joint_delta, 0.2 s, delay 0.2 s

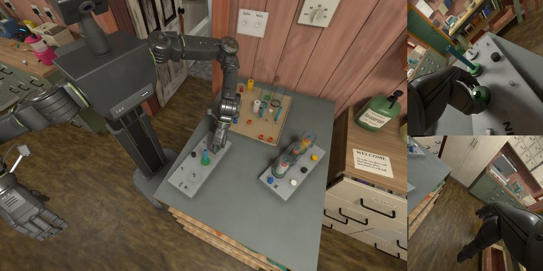R joints 109 113 -82 140 -92 80 -152, 324 -383 1174, 0 0 -100, 100 0 0, 81, tips 13 -10 103, 18 89 104, 3 90 105, -11 90 102, -24 88 86. L joints 62 63 -88 116 81 -40 -22, 416 159 916, -1 0 -100, -34 94 1, 33, tips 13 -15 104, 20 -60 105, 5 -61 106, -9 -35 49, -18 -34 44. Torso joints 800. Base. Camera 697 -198 1651, -41 41 -81, 75 67 -4

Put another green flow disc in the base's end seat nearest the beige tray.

Rt500500500 L496499499495500504495485t501494499i499504499m500502500r500500501l501500500 B500500500
